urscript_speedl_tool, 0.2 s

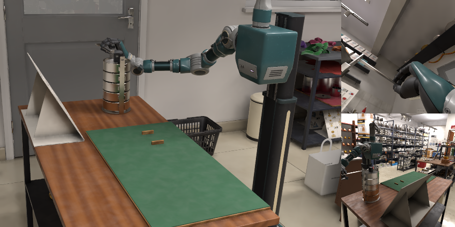R -302 480 2211, -90 -4 -44, 4 -100 2, 0, tips 15 40 124, 24 53 125, 6 54 124, -10 43 56, -22 42 51. Base. Camera 737, 2 34 94, 100 -5 0

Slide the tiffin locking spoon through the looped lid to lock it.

speedl(in_tool([0.007, 0.002, 0.001, 0.00, 0.00, 0.00]), a=5)
rq_move(255)
set_thumb([0.000, 0.000, 0.000])
set_index([0.000, 0.000, 0.000])
set_middle([0.000, 0.000, 0.000])
set_ring([0.000, 0.000, 0.000])
set_little([0.000, 0.000, 0.000])
set_base([0.000, 0.000, 0.00])
